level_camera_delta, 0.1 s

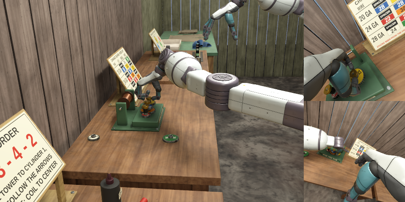R 330 251 1592, 0 100 0, -95 0 32, 119, tips 21 -14 152, 30 130 154, 6 130 155. L -40 554 1538, 0 100 1, 99 0 -14, 19, tips 25 -31 133, 26 -85 135, 9 -54 93. Camera 1483, -1 34 94, 100 4 0

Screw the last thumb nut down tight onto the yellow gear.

R500500500500500500500t500500500 L502501499500500499499t498499500i499501499m500500500
